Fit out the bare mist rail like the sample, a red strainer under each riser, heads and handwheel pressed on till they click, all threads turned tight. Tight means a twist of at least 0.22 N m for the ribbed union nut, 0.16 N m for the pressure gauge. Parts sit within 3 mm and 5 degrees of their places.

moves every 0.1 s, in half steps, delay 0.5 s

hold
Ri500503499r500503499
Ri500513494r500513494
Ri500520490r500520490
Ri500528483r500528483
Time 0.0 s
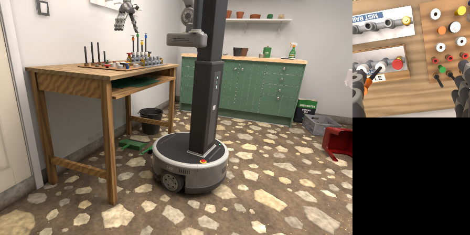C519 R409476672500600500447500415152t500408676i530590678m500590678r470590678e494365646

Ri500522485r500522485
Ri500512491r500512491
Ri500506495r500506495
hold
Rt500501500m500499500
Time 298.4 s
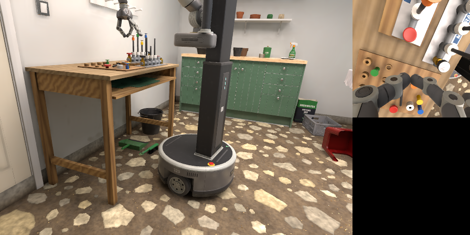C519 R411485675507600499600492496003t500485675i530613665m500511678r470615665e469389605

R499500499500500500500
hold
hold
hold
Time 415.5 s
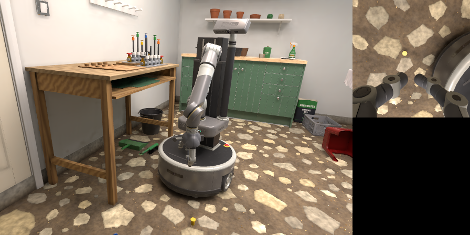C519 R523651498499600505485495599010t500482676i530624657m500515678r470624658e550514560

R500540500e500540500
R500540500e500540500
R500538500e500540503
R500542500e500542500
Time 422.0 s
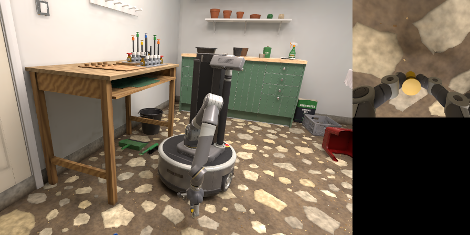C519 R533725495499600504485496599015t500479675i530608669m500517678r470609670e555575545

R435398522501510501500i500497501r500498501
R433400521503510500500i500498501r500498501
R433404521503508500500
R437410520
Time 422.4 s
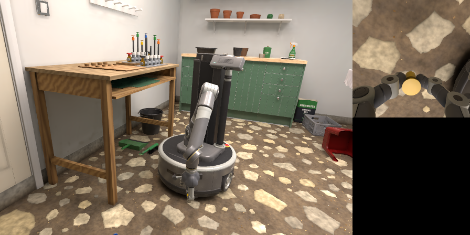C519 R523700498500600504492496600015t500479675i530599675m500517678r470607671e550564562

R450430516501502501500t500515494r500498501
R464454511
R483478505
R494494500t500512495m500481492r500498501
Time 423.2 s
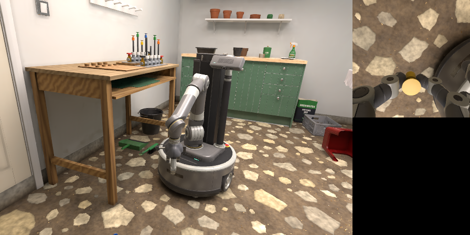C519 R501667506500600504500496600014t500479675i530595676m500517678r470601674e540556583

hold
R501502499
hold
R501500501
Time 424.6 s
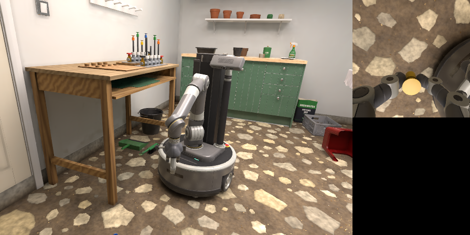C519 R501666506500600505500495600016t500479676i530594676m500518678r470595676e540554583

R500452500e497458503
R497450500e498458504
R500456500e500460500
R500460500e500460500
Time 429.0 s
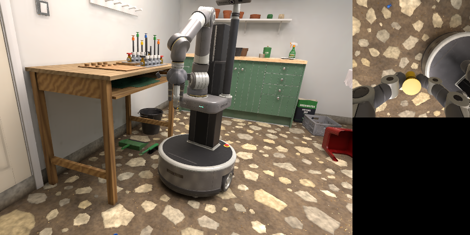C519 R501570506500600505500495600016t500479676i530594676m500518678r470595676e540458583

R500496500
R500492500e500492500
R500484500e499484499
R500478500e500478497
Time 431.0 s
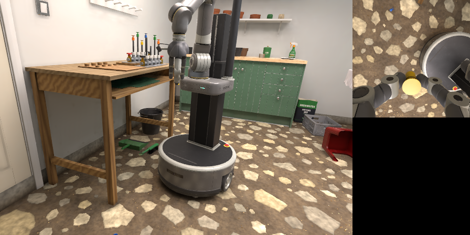C519 R501539506500600505500495600016t500479676i530594676m500518678r470595676e540429584

R499460501e500460500
R500458500e500460500
R501460499e500460500
R500462500e500460500
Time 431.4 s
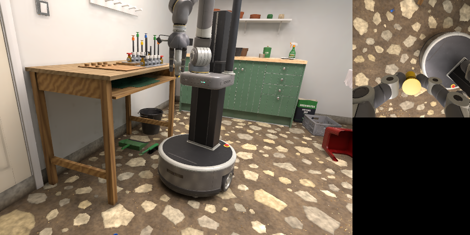C519 R501529506500600505500495600016t500479676i530594676m500518678r470595676e540420584

R501462501e501460499
R500458500e500460500
R500458500e500460500
R499460501e500460500
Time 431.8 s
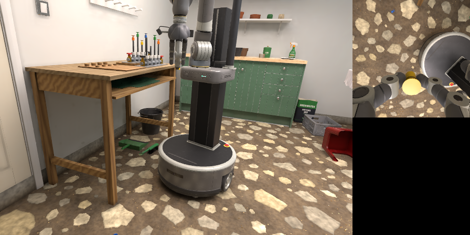C519 R501520506499600505500495600016t500479676i530594676m500518678r470595676e540411584

R500460500e500460500
R500460500e499460499
R500460500e500460500
R500462500e501460499
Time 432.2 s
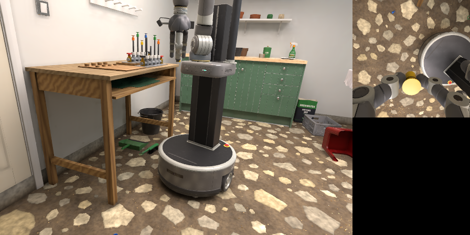C519 R501512506500600505500495600016t500479676i530594676m500518678r470595676e540402584

R500460500e501460499
R500460500e500460500
R499460501e500460500
R499460501e500460500
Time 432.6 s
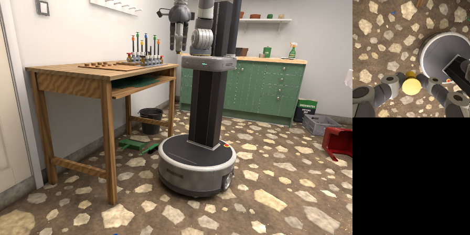C519 R501503506500600505500495600016t500479676i530594676m500518678r470595676e540393584

R500458500e500460500
R500460500e499460499
R500460500e499460499
R500460500e500460500
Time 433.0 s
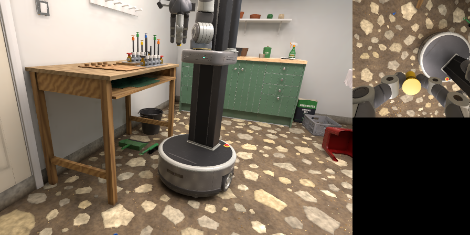C519 R501494506500600505500495600016t500479676i530594676m500518678r470595676e540384584

R500460500e500460500
R500462500e500460497
R500468500e502460496
R500474500e502464493
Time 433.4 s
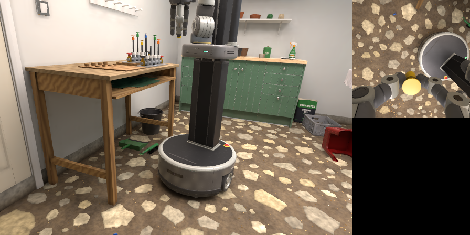C519 R501485506500600505500495600016t500479676i530594676m500518678r470595676e540375584

R500480500e502476496
R500486500e500488500
Re499496501
hold
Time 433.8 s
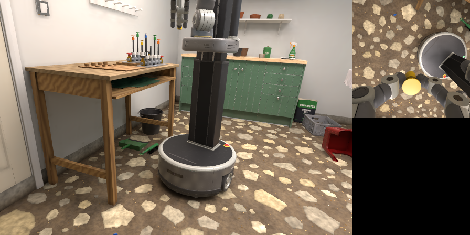C519 R501477506500600505500495600016t500479676i530594676m500518678r470595676e540366583

hold
hold
B500500499
B500500495
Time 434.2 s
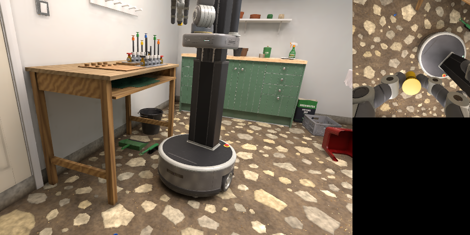C519 R501474506500600505500495600016t500479676i530594676m500518678r470595676e540362583

B500500488
B500500480
B500500473
R499500501 B500500467
B500500461
R499498501 B500500455
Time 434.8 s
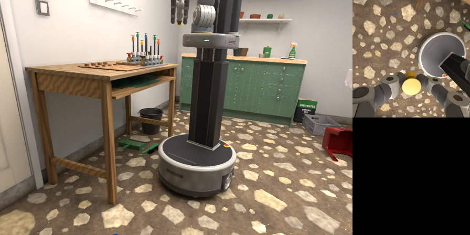C519 R500474506500600505501495600016t500479676i530594676m500518678r470595676e540362583

R499498501 B500500449
R499500501 B500500443
R499500501 B500500438
B500500434
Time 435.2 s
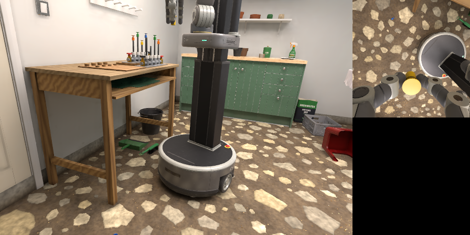C519 R490474511500600505510495599016t500479676i530594676m500518678r470595676e536362584

R499498501500502500500 B500500430
B500500426
R500500500 B500500424
B500500421
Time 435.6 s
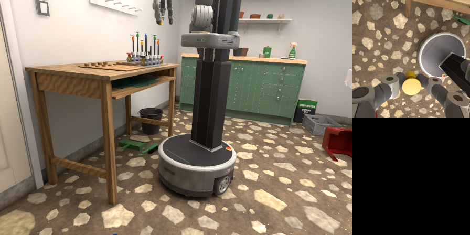C519 R473474522501600505526495596016t500479676i530594676m500518678r470595676e531362587

B500500419
B500500418
B500500418
B500500418
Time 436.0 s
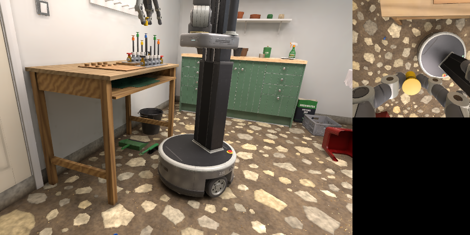C519 R454474541502600505547495588016t500479676i530594676m500518678r470595676e524362591

B500500418
B500500419
B500500422
B500500424
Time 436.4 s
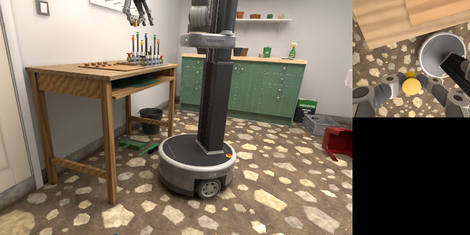C519 R439474567503600504568495573016t500479676i530594676m500518678r470595676e519362598

B500500428
B500500431
B500500435
B500500439
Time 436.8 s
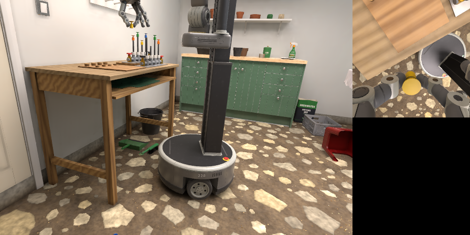C519 R430474596504600503584495554016t500479676i530594676m500518678r470595676e515362606

B500500445
B500500451
B500500456
B500500462
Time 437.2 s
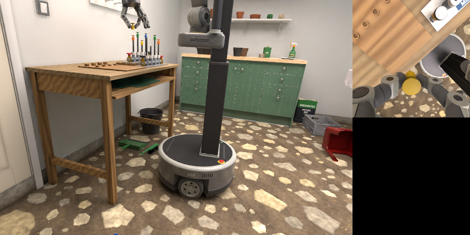C519 R428474623505600502594495534016t500479676i530594676m500518678r470595676e514362614

B500500469
R500500497 B500500476
B500500483
R500500497500498500500 B500500490
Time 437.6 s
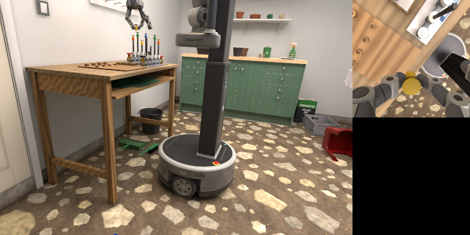C519 R431474643505600501598495518016t500479676i530594676m500518678r470595676e514362619

hold
hold
R500498500 B500500500
R503484506
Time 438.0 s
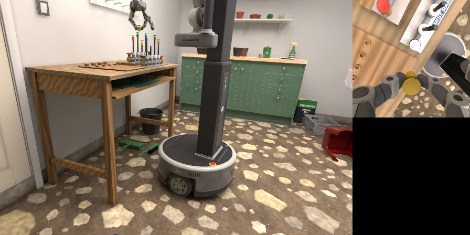C519 R433474653505600501599495510016t500479676i530594676m500518678r470595676e514362622

R506474516
R517488545500502500500
R527510573501504499500
R533528589501506499500
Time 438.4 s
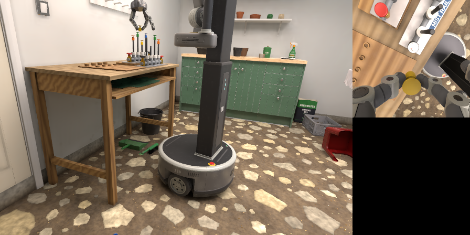C519 R434474654505600501599495509016t500479676i530594676m500518678r470595676e514362622

R535536590501508499500t500507497i500501500m500488495r500499500
R536544589503508500500
R533548586504508499500t500509497m500486495
R530554579503508497500t500511496m500484494
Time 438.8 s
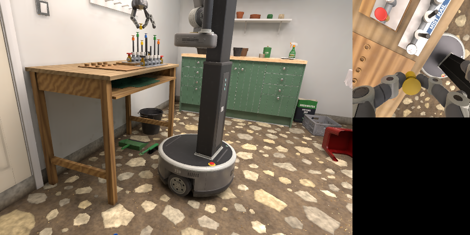C519 R437471661505600501600495508016t500479676i530594676m500518678r470595676e515362624

R524556567t500512496m500482493
R517550542503502500500t500514495m500480491
R508536517t500515494m500478490
R503518503
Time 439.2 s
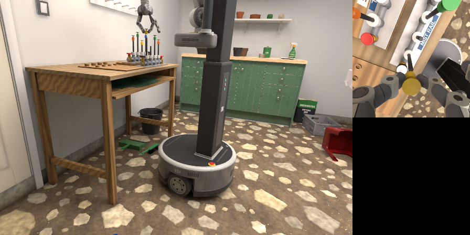C519 R445480681506600502600494503015t500479675i530595676m500517678r470594676e507364626

Rt500512495m500481492
R500500500t500507498i500499500m500488496r500499501
Rt500506498m500490496
R500502500
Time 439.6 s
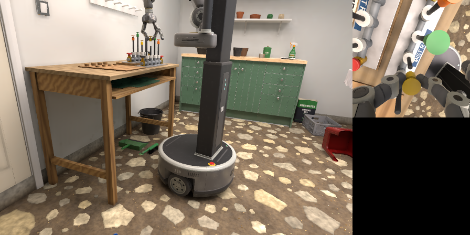C519 R449491693507600502600493499015t500480675i530595676m500517678r470594676e497368629

R500512500m500490496r500501500
R500524500
R500524500
R500520500
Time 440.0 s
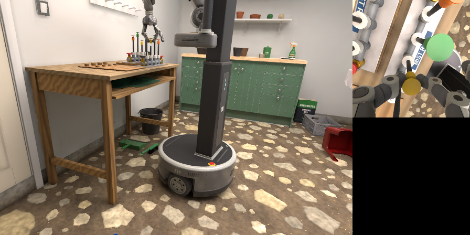C519 R449493694507600503600493499015t500479676i530594676m500518678r470594676e497368629

R500518500
R500516500
R500512500t500507498i500501500m500488496
Rt500508497m500486495
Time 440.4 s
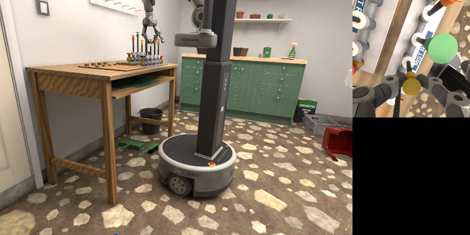C519 R449496694507600503600493499016t500479676i530594676m500518678r470595677e494369630

Rt500510497m500483494
Rt500511496m500481493
Rt500515494i500501499m500475489r500501499
Rt500523489i500502499m500463481r500502499
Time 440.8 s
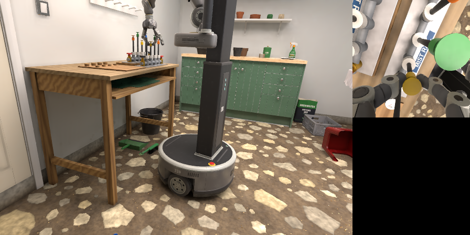C519 R449499694507600503600493499015t500480675i530594676m500518678r470595677e492370630

R501506499t500525488i500501500m500462479r500501499
R501510499m500461479
R501514499i500499501r500499500
R501518499t500525488m500459477
R501520499t500526488i500499500m500458476
R501524499
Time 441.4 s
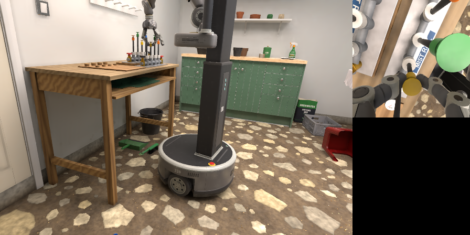C519 R449500694507600503600493499013t500481675i530596675m500517677r470596676e492370630

R501524499t500527487i500499500m500457475
hold
Rt500527487m500456475
Rt500528487m500455474
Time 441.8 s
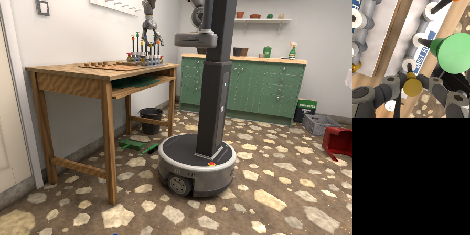C519 R449501693507600503600493499013t500481674i530595676m500518677r470595676e492371630

Rt500528486m500455473
R501518499
R501506499
R501496499
R503494500
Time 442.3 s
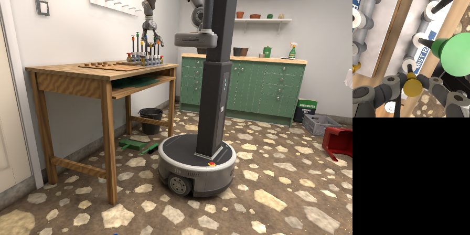C519 R449502694507600503600493499013t500482674i530594676m500518677r470595676e491371630

Rt500527487m500457475r500499501
hold
Rt500528486m500456474
Rt500522490m500466482
Rt500508497m500488495
R500496500500498500500t500499500m500501500r500501499
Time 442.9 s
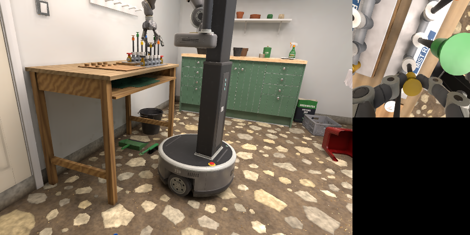C519 R449501694507600503600493499013t500481674i530594676m500517677r470595676e492371630

Rt500498500m500502500
Rt500497500m500502500
Rt500497500m500503500
R500498497500498500500t500488500i500515492m500512500r500513493
R502494490t500490500i500517491m500511500r500520489
R501486480500496500500t500492501i500517490m500508500
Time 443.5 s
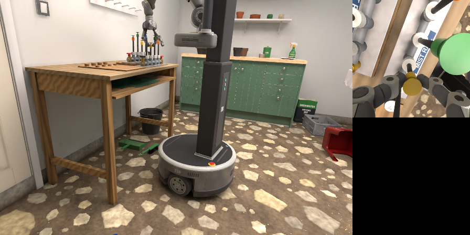C519 R449501694507600503600493500018t500479675i530594676m500520678r470594676e492370630

R492470461499482501500i500516489r500515490
R484458447499466501500i500514490r500512491
R477452448497450500500t500499500i500510492
R469452458499438499500t500499500r500505496
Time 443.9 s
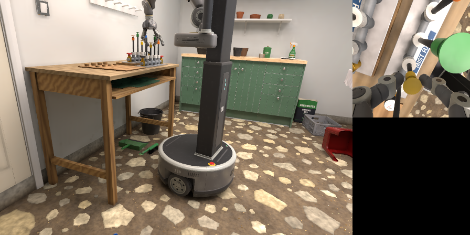C519 R449500693507600503600493501035t500470675i530605671m500529678r470605671e493370630

R464452467499434499500i500502498r500502498
R466452472497434500500i500504496
R467452473497434500500
R461450473497434500500r500503497
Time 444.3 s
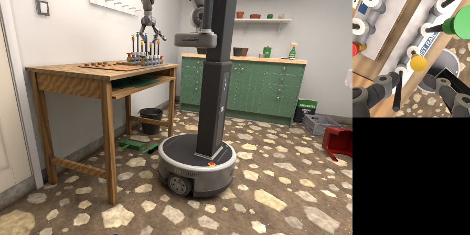C519 R446491683505600504596494526041t500467676i530623659m500531678r470623659e503365627

R455446469496440498500
R452444468496450498500
R460462474499472499500
R472484482500492500500
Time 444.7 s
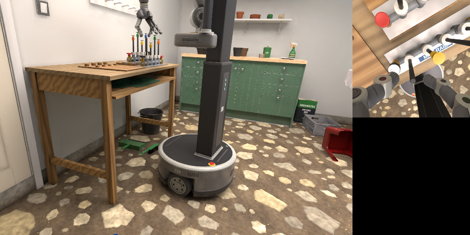C519 R438481676503600505571494570042t500466676i530622660m500531678r470622659e509363627

R485496492
R496498498
R500500500
hold
